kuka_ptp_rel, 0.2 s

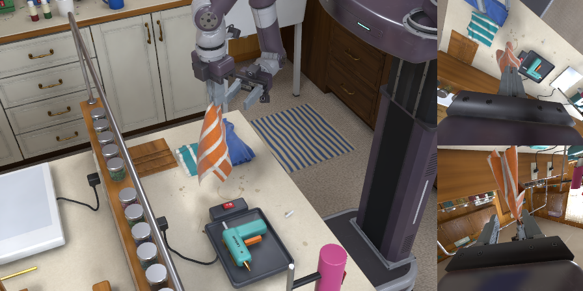R joints 8 63 84 45 -45 -93 -9, 415 -77 1027, 79 61 -8, -61 79 -1, 50. L joints -19 57 2 82 4 42 38, 510 26 1127, -6 -3 -100, -38 93 -1, 3. Torso joints 976. Base. Camera 823 925 1780, -25 -72 -64, -93 36 -4

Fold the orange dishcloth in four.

R: PTP_REL {A1 3.98, A2 0.54, A3 -1.36, A4 -0.71, A5 -7.94, A6 2.10, A7 0.38}
L: PTP_REL {A1 0.43, A2 0.69, A3 -0.08, A4 -0.58, A5 1.59, A6 1.94, A7 1.28}
L: GRIP(4.3)
